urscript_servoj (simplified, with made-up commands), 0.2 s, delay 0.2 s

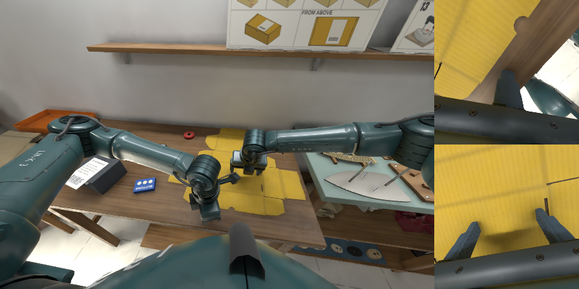R joints 91 21 -110 100 -110 68 -96, 476 -49 17, 28 0 -96, 2 -100 0, 90. L joints 80 29 -101 126 -106 82 -149, 295 63 15, 0 -1 -100, -93 -38 0, 0. Torso joints 291. Base. Head 8 42. Camera 109 11 476, 74 10 -67, 14 -99 0
right: servoj([1.5866, 0.3712, -1.9139, 1.7439, -1.9152, 1.1911, -1.6743])
right: rq_move(46)
left: servoj([1.4019, 0.5043, -1.7581, 2.2030, -1.8476, 1.4351, -2.5951])
left: rq_move(255)
set_torso([0.291])
set_base([0.000, 0.000, 0.0000])
set_head([0.1379, 0.7341])

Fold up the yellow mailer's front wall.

right: servoj([1.5566, 0.3642, -1.9296, 1.7188, -1.9309, 1.1626, -1.6777])
left: servoj([1.3982, 0.5067, -1.7609, 2.1894, -1.8456, 1.4290, -2.6118])
left: rq_move(254)
set_torso([0.290])
set_base([0.000, 0.000, 0.0002])
